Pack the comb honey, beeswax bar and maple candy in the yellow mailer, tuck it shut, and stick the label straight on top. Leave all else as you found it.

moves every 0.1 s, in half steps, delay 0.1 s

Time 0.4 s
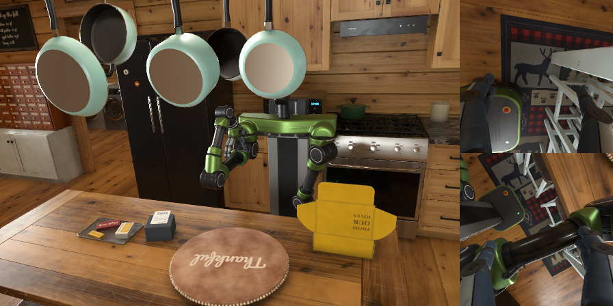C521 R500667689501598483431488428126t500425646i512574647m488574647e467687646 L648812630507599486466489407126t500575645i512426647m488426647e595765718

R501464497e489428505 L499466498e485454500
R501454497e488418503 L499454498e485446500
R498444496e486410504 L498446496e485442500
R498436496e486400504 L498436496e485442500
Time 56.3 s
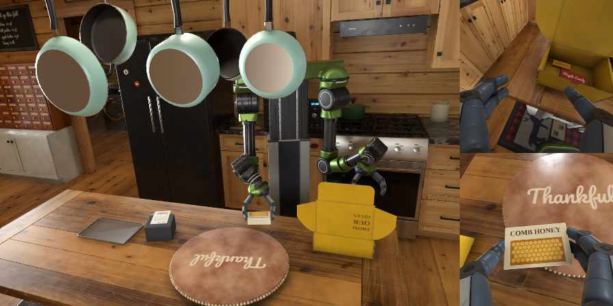C521 R519695567494579439400498508089t500447646i512553647m488553647e516693673 L643686589493562422400500509089t500554645i512448646m488447647e626696691

Re505462543 L500504496e473448539
Re506460545 Le471444540
Re506456545 Le471442540
R498506496e506456545 Le472440538
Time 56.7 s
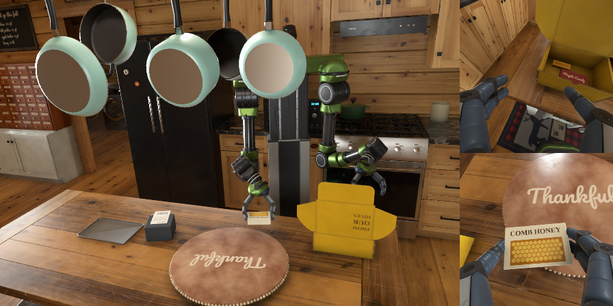C521 R519695567494579439400499508089t500447646i512553647m488553647e516684677 L643686589493562422400500509089t500554645i512448646m488447647e624686696

Re505454543 Le472440538
Re505454543 Le474440535
Re507454543 Le474440535
Re506454541 Le475440532
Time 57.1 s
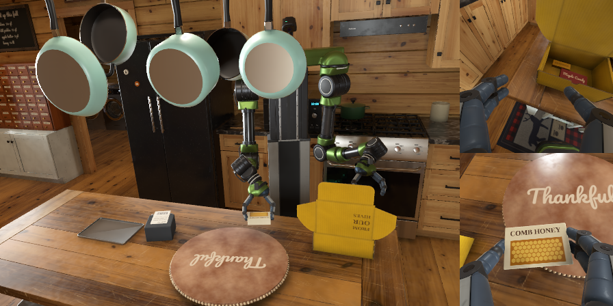C521 R519695567494579439400499508089t500447646i512553647m488553647e517678679 L643686589493562422400500509089t500554645i512448646m488447647e623678698

R501502497e506454541 Le475440532
Re506454541 Le476440530
Re506454539 Le477442529
Re505458537 Le479448526
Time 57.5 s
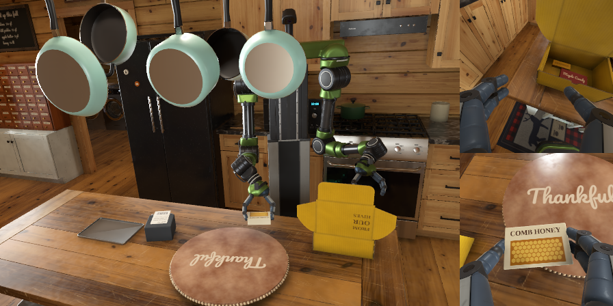C521 R519695567494579439400499508089t500447646i512553647m488553647e517669681 L643686589493562422400500509089t500554645i512448646m488447647e621669700

Re504466535 Le478454525
R498502496e504472535 L499502498e480462524
Re505478533 Le480468524
hold
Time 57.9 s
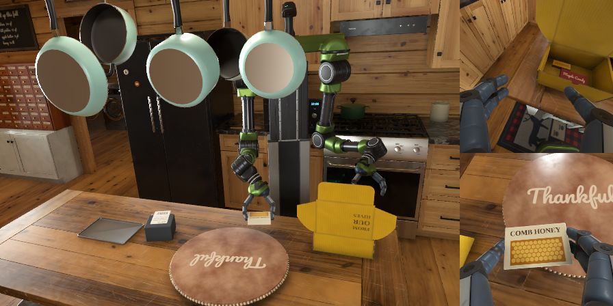C521 R520695567494579439400499508089t500447646i512553647m488553647e517662683 L643686589493562422400500509089t500554645i512448646m488447647e621662701

Re505490533 Le481480521
hold
hold
hold
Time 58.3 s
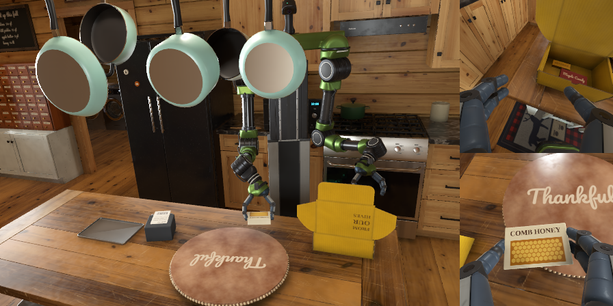C521 R519695567494579439400499508089t500447646i512553647m488553647e517659683 L643686589493562422400500509089t500554645i512448646m488447647e621659701

hold
hold
B500504498
B499513494
B498523489
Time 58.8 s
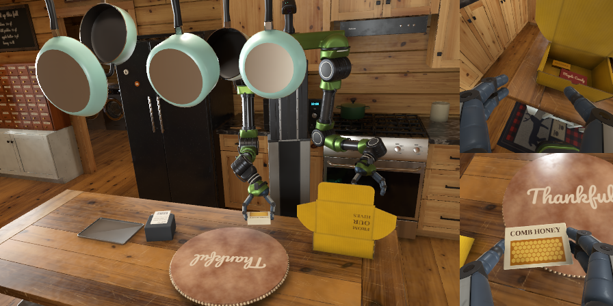C521 R519695567494579439400499509089t500447646i512553647m488553647e518659683 L643686589493562422400501509089t500554645i512448646m488447647e621659701

B497532485
B497540481
B497548477
B497554474
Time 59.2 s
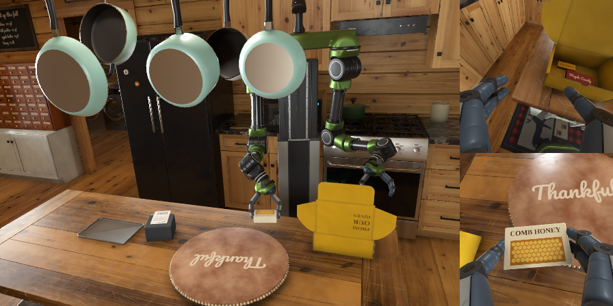C521 R530695571490579439401499515089t500447646i512553647m488553647e535659686 L654686585488562422401501515089t500554645i512448646m488447647e639659697

B496558473
B496560471
B496562470
B496562471
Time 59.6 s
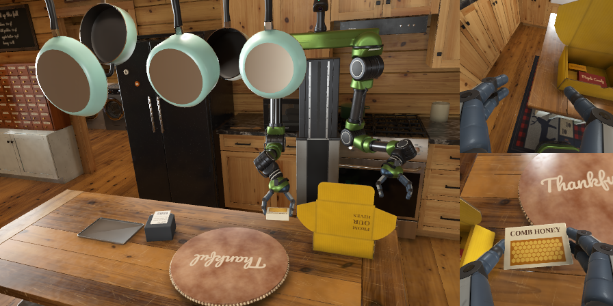C521 R542695574485579440403499522089t500447646i512553647m488553647e553659688 L667686578483562423403501523089t500554645i512448646m488447647e658659693

B496560472
B497556473
B497551475
B497545478
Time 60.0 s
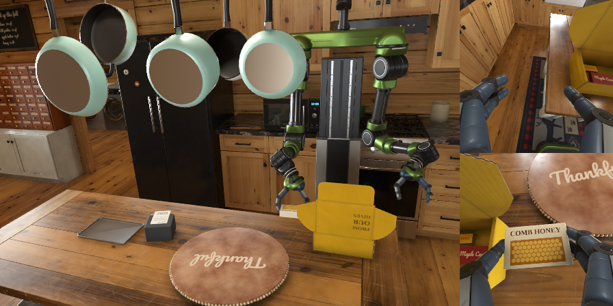C521 R557695576480579442405498531089t500447646i512553647m488553647e578659689 L682686569476562425405500531089t500554645i512448646m488447647e683659685

B497537482
B498529486
B498520491
B499510496
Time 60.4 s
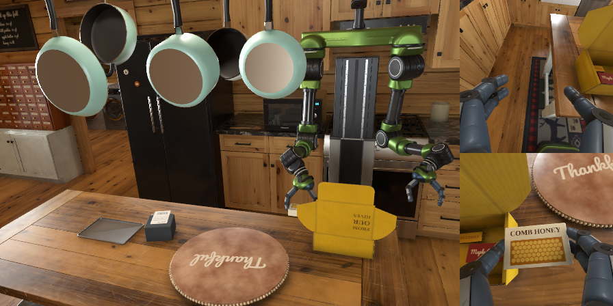C521 R565695576477579443407498536089t500447646i512553647m488553647e593659688 L690686564472562427407500536089t500554645i512448646m488447647e698659678

hold
hold
hold
hold
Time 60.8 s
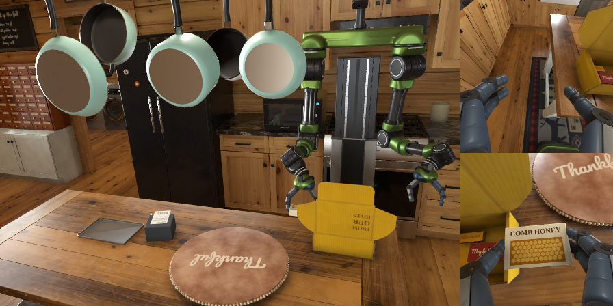C521 R565695577477579443407499536089t500447646i512553647m488553647e596659688 L689686563472562427407501536089t500554645i512448646m488447647e700659677

hold
R505502496 L503504497
R514502492
R528502488502500499500 L497502497
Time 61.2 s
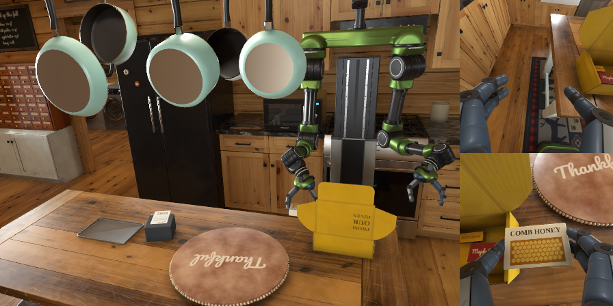C521 R566695576477579443407498536089t500447646i512553647m488553647e596659688 L690686563472562427407500536089t500554645i512448646m488447647e700659677

R552504480504500498500
R577504472506498498500
R602504464506498498500
R619504459506498498500
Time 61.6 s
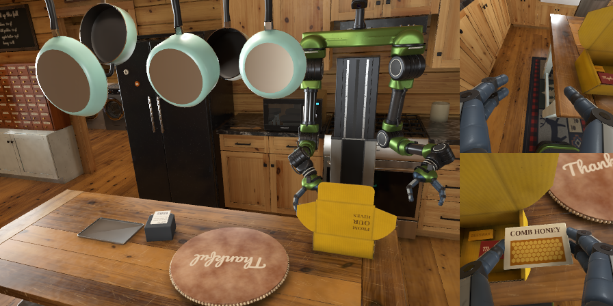C521 R575695573477580445407498536089t500447646i512553647m488553647e597659688 L689685563472562427407501536089t500554645i512448646m488447647e700659677

R620504460506498498500
R609504465506498498500
R582504472
R556504479503500497500
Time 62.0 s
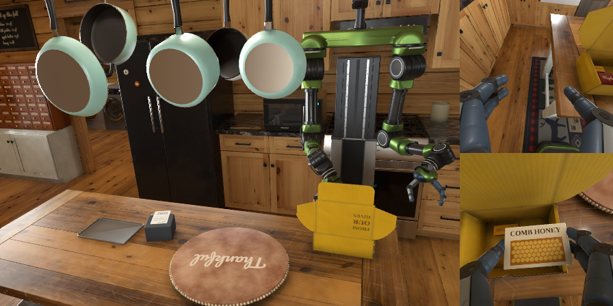C521 R597695567478582447406498535089t500447646i512553647m488553647e599658683 L690686563472562427407500536089t500554645i512448646m488447647e700659677

R531504487
hold
hold
hold
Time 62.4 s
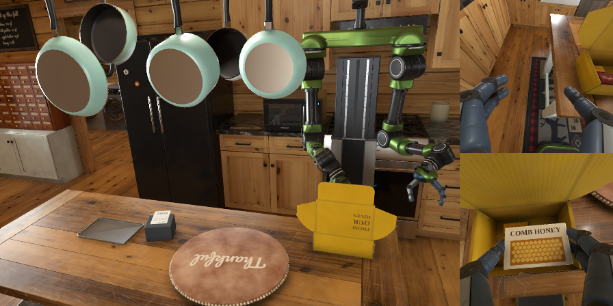C521 R601695565479583448406498535089t500447646i512553647m488553647e600658682 L690686563472562427407500536089t500554645i512448646m488447647e700659677

R498518494
R499536492500498500500
R499562487
R499582483
R499590483
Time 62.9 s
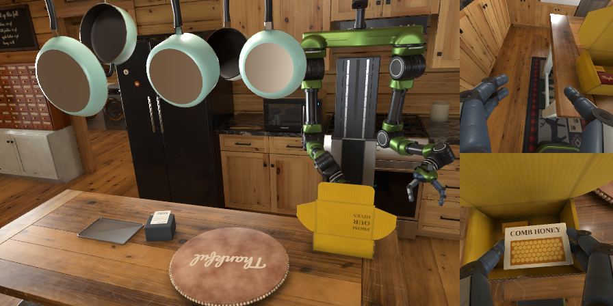C521 R601700565479583448406498534089t500447646i512553647m488553647e600658681 L690686563472562427407500536089t500554645i512448646m488447647e700659677

R498588486
R499572492
R500556496t500521499i500482500m500484500
R500536496t500507500i500494500m500495500
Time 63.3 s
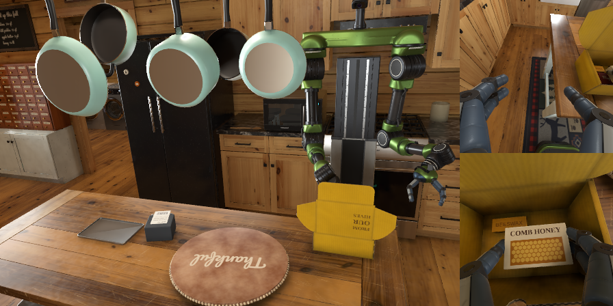C521 R601715563480583448406498534089t500447646i512553647m488553647e600657678 L690686563472562427407500536089t500554645i512448646m488447647e700659677

R498522496t500499500i500501500m500501500
Rt500498500i500502500m500502500
Rt500497500i500503500m500503500
Rt500496500i500504500m500504500
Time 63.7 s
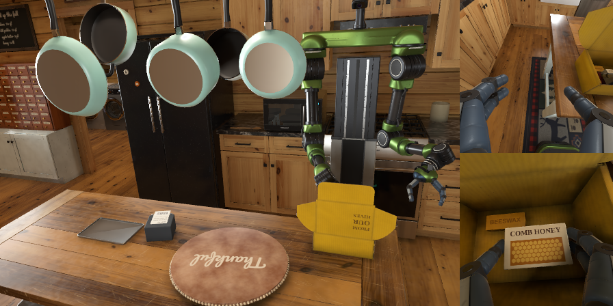C521 R601718563480583448406498534093t500445645i512555646m488555647e600657678 L690686563472562427407500536089t500554645i512448646m488447647e700659677

Rt500494500i500505500m500505500
Rt500496500
hold
hold
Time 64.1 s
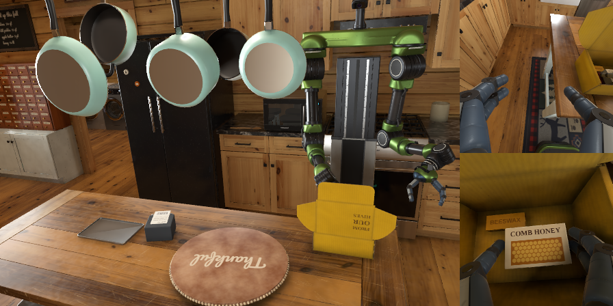C521 R601718563480583448406498534104t500439645i512560647m488560647e600657678 L690686563472562427407500536089t500554645i512448646m488447647e700659677

hold
hold
hold
R498508496
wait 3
R499496498 L490504491500502500500t500491500i500509500m500508500
R499482498 L480502484502506499500t500487500i500512500m500512500
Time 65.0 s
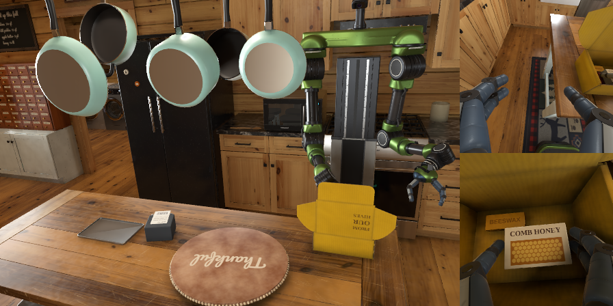C521 R601718563480583448406498534104t500439645i512560647m488560647e600657678 L690686563472562427407500536089t500554645i512448646m488447647e700659677

R500460500 L464498472502512499500t500487500i500512500m500512500
R500438504 L448494459502516499500t500497500i500502500m500502500
R490420508500496500500 L433492448504522498500t500489499i500509499m500508499
R476412515497492499500t500504500i500496500m500497500 L422492439504524498500t500497500i500502500m500502500
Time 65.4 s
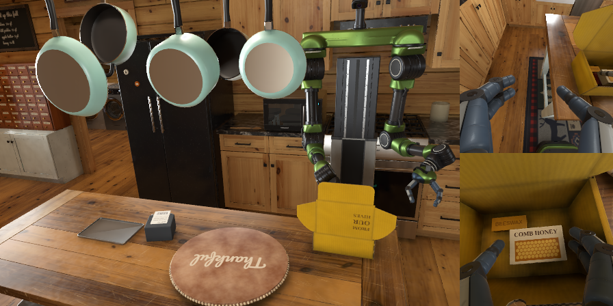C521 R601710563480583447406499534104t500439645i512560647m488560647e600658680 L683685559467563429410501543066t500542645i512458646m488458647e703660669

R448414515492486501500t500512500i500488500m500489500 L416490435504526498500t500488499i500509500m500509500
R423422517487478501500t500512500i500488500 L414490434504528498500t500503501i500500501m500501501
R396436516484470503500t500512500i500488500m500489500 L414490434504528498500
R377446513481464501500t500512500i500488500m500489500 L414490434504528498500m500498500
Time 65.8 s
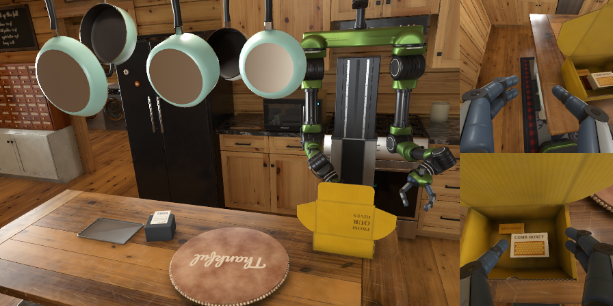C521 R592694566485580442403500525083t500450645i512550647m488551647e597658683 L669682548457564436417501556054t500535645i512464647m488464647e704660653

R365452509479462502500t500505500i500490500m500489500 L414490434504528498500t500502500
R365456505479462502500t500505500i500495500m500496500 L416490434504528498500
R378460493481464501500t500504500i500497500m500495500 L422492433504524498500
R396466481485468500500t500507500i500496500 L429492434502522499500
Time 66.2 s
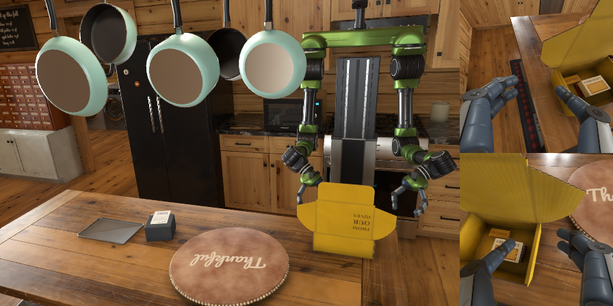C521 R574686568497573432400501506066t500457645i512540647m488541647e592657680 L656681539449566444426500567059t500539646i512463647m488462647e703658639

R422476465489474500500t500502500i500498500 L442494440502518499500
R446484455494478500500t500506499i500495499m500495499 L454496448502514499500
R470492454498484501500t500499500i500501500m500499500 L468500459500510500500
R486496461500490500500i500501500 L479502470
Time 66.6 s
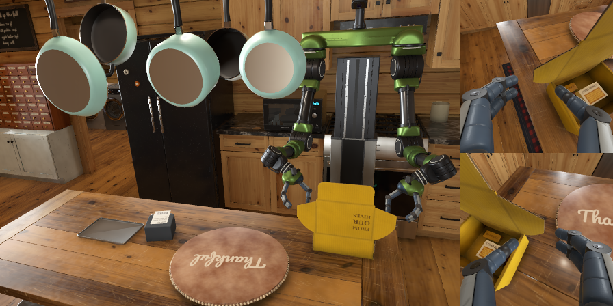C521 R559681564509567427401501488058t500462645i512537646m488538647e582653670 L645679529444567451434500575059t500539646i512463647m488462647e699653624

R494502474 L489504483500504500500
Rm500501500
R497504493
R498504494 L498504496
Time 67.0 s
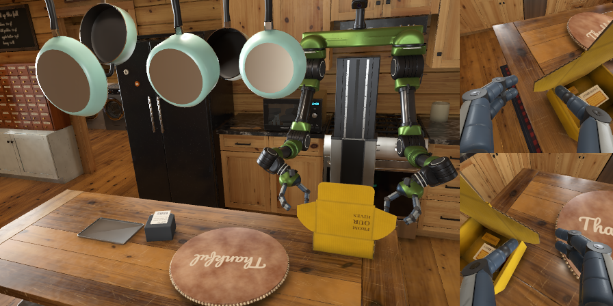C521 R558680559512567427401501484059t500461646i512538646m488538647e578650665 L643679526442567453437500577059t500539646i512463647m488462647e698651620

L498504494
hold
R503506492 L493506494
R512506486 L485506495500498500500
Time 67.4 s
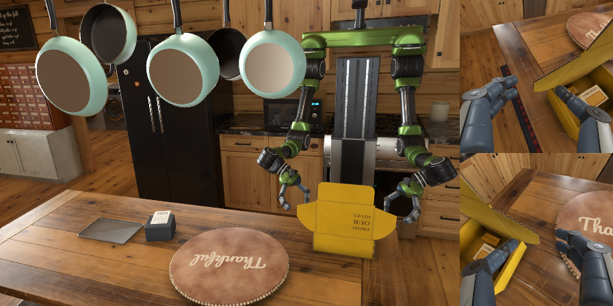C521 R558680559512567427401500484059t500461646i512538646m488538647e578650665 L643679526442567453437500577059t500539646i512463647m488462647e698650619

R525504477500502500500 L471506497500496500500
R538504467498506501500 L454506498500494500500
R544504464498510501500 L448506500500488500500
R543504469500518500500 L451506503500480500500
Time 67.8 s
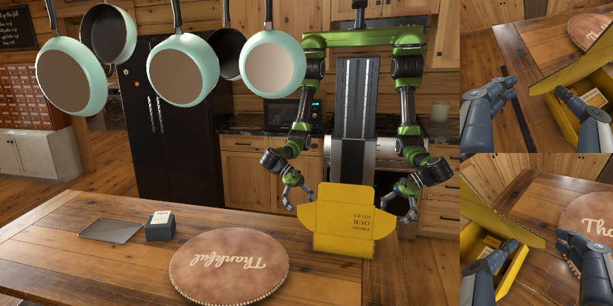C521 R562680556511567427401500485060t500461646i512538646m488538647e580650664 L639679526443567452435500576059t500539646i512463647m488462647e696651620

R535504479500528500500 L462506507500472500500
R529504492500536500500 L475504513500464500500
R524504501500540500500 L485504515500460500500
R521504504498544501500 L487504516498458501500
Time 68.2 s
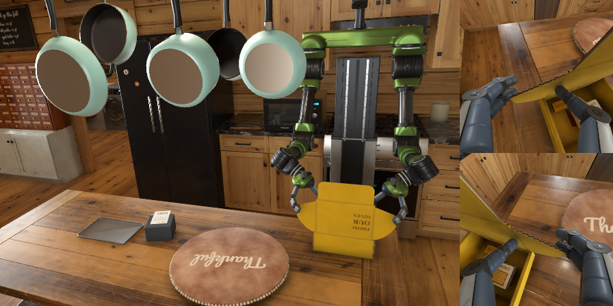C521 R568680553498567426400500502060t500461646i512538646m488539647e587653669 L632679528453568443423500564060t500539646i512463647m488462647e694654628

R520504502498544501500 L487504514498456501500
R520504502499542498500m500497500 L485504515500458500500t500501500
R523504499499538498500t500508500i500492500m500499500 L482504514500462500500t500492500i500509500m500501500
R526504495502532499500t500512500i500488500m500499500 L479504511502468499500t500488500i500512500m500501500
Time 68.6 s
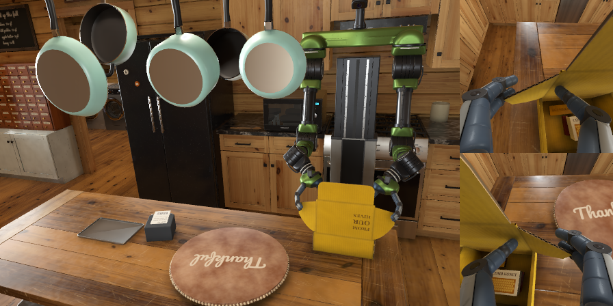C521 R571680554482567428403499524062t500461646i512538646m488543647e591656674 L631679531467567434411500545061t500539645i512463647m488458647e694656635

R527504493504524498500t500512500i500488500m500499500 L474504511502474499500t500488500i500513500m500501500
R529504492504520498500t500503499i500499499m500495500 L472504512504480500500t500498499i500502499m500505500
R528506490504516498500t500505498i500497499m500489500 L472506512504484500500t500492497i500505497m500514499
R527506491504514498500t500512495i500492497m500482499 L474506511506486500500t500484494i500511496m500522498
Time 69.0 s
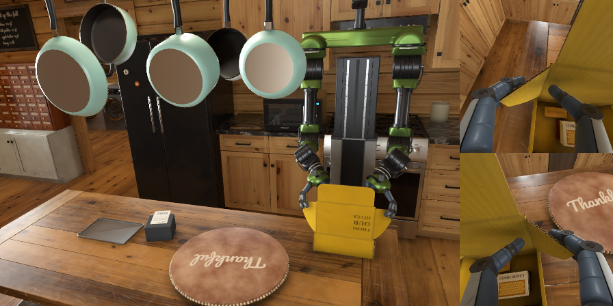C521 R576679554470569434409500541048t500472645i512528646m488547646e595657676 L627679534479569430404500529047t500528645i512473647m488454646e693657639

R523506493505512496500t500519493i500486496m500477498 L478506509506488498500t500481493i500514495m500523497
R519506494505512496500 L482506508506488498500t500481493i500517495m500522496
R516504496506508498500t500511497i500486497m500486498 L486504508t500492498i500512498m500513498
R513504499t500508498i500486497m500488498 L490504508504496498500t500494499i500513497m500512498
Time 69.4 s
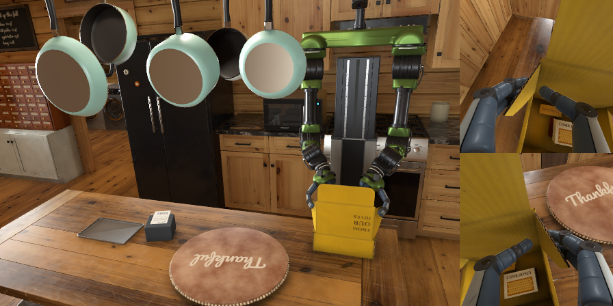C521 R579680554466571438412500548018t500489639i512521644m488527645e597657676 L624679536485571431402500521011t500508638i512483643m488477644e691657639

R507504501504496498500t500506499i500487497m500490498 L496504506506504498500t500497500
R502504504504490498500t500509498i500484496m500489498 L502504504506510498500t500492498i500515496m500510498
R495502504504486498500t500508498i500484496m500491498 L504504500504514498500t500492498i500515496m500509498
R495502504504482498500t500507498i500485495m500492498 L506504500504516498500t500493498
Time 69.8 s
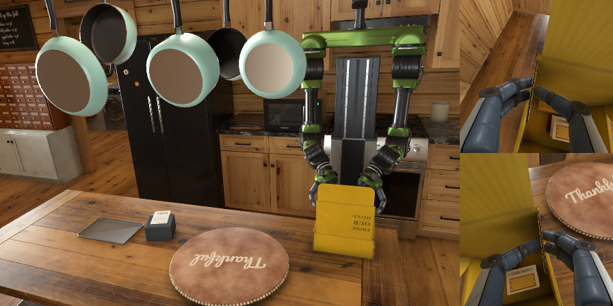C521 R580680555467572439412500547002t500497637i512514644m488517643e597657676 L624679537485572433402500522000t500504637i512488643m488485643e691657639

R494502502504482498500t500508497i500483494m500493498 L506504500504518498500t500492497i500516494m500508498
R494502502504482498500t500509497m500493498 L506504500504518498500t500491497i500516494
R496502502504486498500i500483494 L504504500504514500500t500490496m500509497
Rt500509496i500482493m500492497 L502504499502510499500i500517493
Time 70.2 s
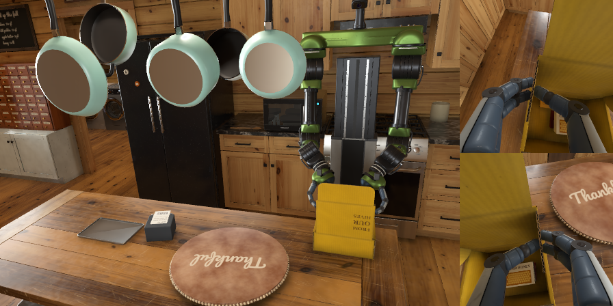C521 R579680556474574437407500538000t500499639i512513645m488515644e595656675 L626679538479574436405500532000t500503639i512489645m488486644e692657638

R499504498502494499500t500510495m500490496 L499504498502506499500t500489494i500518492m500511496
Ri500481492
Li500519492
hold
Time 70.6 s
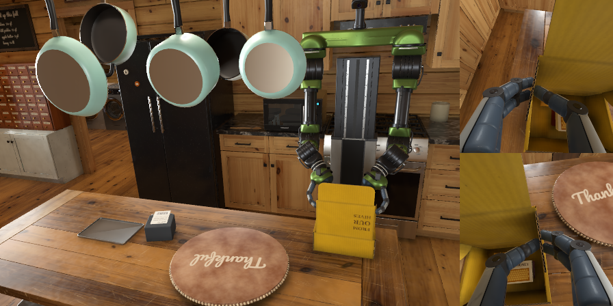C521 R579680556476574437407500536000t500499639i512513646m488515644e595656675 L626679538477574437406500534000t500502639i512489645m488487644e692657638

Rt500511495i500481492m500490497
R500504496
L497506497
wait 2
R504508500496498502500 L497508503496502502500
R510510504491498504500 L496510510493500503500
R519516514483498507500 L494516522485500506500
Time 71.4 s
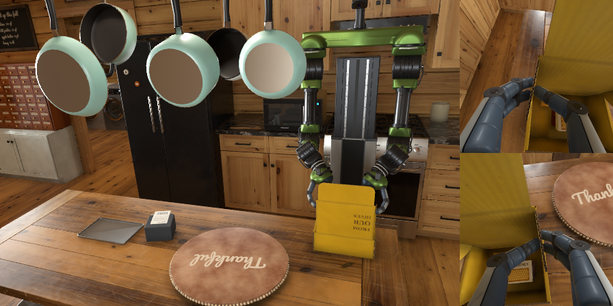C521 R579680557476573436406500535000t500499640i512513646m488515645e595657677 L626679538477573436406500534000t500502640i512489646m488487644e693657639

R524522520478496509500 L494522533477500507500
R525528529472496510500t500511494i500479491 L497528540472502510500
R522532532470496511500 L502532540468502511500
R520538533468498511500t500511493i500477490 L506536539468502511500i500521491m500508497
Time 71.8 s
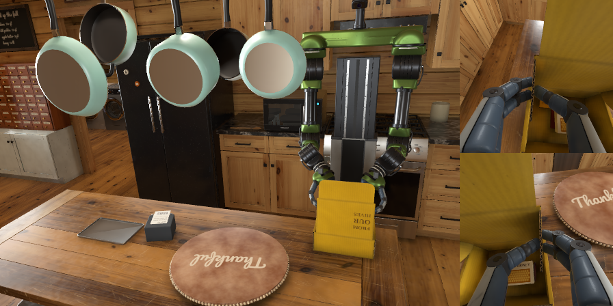C521 R582681560473564428406500535000t500499640i512515647m488514645e598659685 L626680543475564428406500533000t500502640i512488646m488488644e697659647

R518542532466498512500 L505540537468502511500
R517544530466498512500 L506544534468502511500
R516548528466496512500 L505548533466502512500
R513552525469496513500 L505550528466502512500
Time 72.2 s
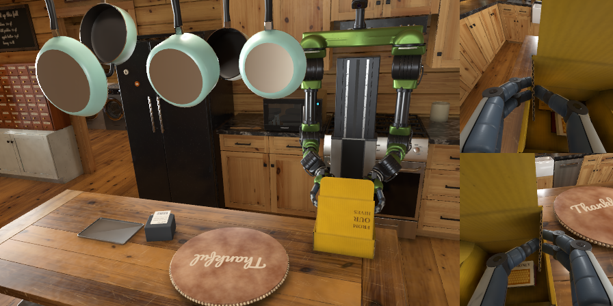C521 R585685566469546417406500535000t500499640i512515647m488513644e601660698 L628684549471547417406500533000t500503640i512487646m488488644e703660659

R512554523469498513500m500492497 L505554526467504509500t500488493i500523490
R510556520469498513500 L503556523467504509500
R510558518469498513500 L502558521467502509500
R508558514471498512500 L501558517470502511500
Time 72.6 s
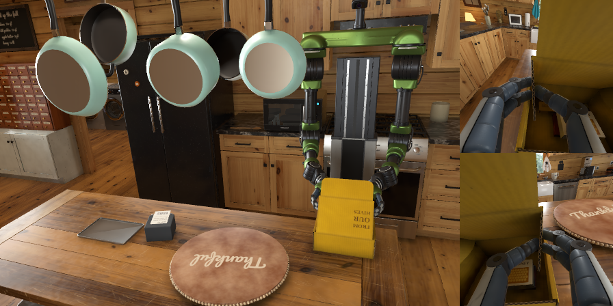C521 R587691571467526409406500534000t500499640i512515646m488513644e602660705 L630690554468526409406500534000t500503640i512487646m488488644e707660666

R506556510472498512500 L501554513471502508500
R505546507476498510500 L499546509476502506500m500506498
R503536503482500508500t500513492m500494498 L498534505483500505500
L496522502490500502500
